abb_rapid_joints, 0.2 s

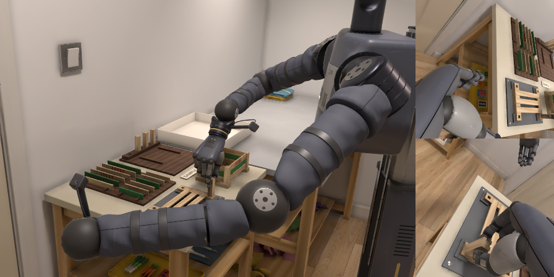R joints 53 47 -81 119 56 -48 5, 407 -60 66, 0 2 -100, 39 92 2, 5, tips 15 32 124, 16 59 125, 7 45 63, -10 43 56, -22 42 51. L joints 45 36 -27 42 103 -91 7, 567 279 112, -50 -83 -26, -81 33 49, 96, tips 15 12 123, 21 -106 124, 4 -106 125, -13 -107 122, -28 -104 102. Torso joints 685. Camera 314 1068 609, 9 -94 -34, -99 -11 4
T_ROB_R: MoveAbsJ [52.8,46.8,-81.2,118.7,55.9,-47.5,5.4], vmax, fine, tool0;
T_ROB_R: g_MoveTo 5.4;
T_ROB_R: Set_thumb [15.2,31.6,123.8];
T_ROB_R: Set_index [15.7,58.9,125.3];
T_ROB_R: Set_middle [6.6,45.0,62.7];
T_ROB_R: Set_ring [-9.9,42.8,56.1];
T_ROB_R: Set_little [-22.0,42.1,50.7];
T_ROB_L: MoveAbsJ [45.2,35.6,-26.8,41.8,103.4,-90.7,6.7], vmax, fine, tool0;
T_ROB_L: g_MoveTo 96.0;
T_ROB_L: Set_thumb [15.1,12.0,123.1];
T_ROB_L: Set_index [21.1,-105.7,124.2];
T_ROB_L: Set_middle [4.0,-106.2,125.3];
T_ROB_L: Set_ring [-12.5,-106.9,121.5];
T_ROB_L: Set_little [-28.1,-104.4,102.2];
Set_torso [684.9];

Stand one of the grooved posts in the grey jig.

T_ROB_R: MoveAbsJ [52.9,46.8,-81.2,118.8,56.0,-47.6,5.4], vmax, fine, tool0;
T_ROB_R: g_MoveTo 9.3;
T_ROB_R: Set_thumb [15.2,28.3,123.8];
T_ROB_R: Set_index [15.7,62.2,125.3];
T_ROB_R: Set_middle [6.6,45.1,62.6];
T_ROB_R: Set_ring [-10.1,42.3,56.0];
T_ROB_R: Set_little [-21.3,41.2,51.0];
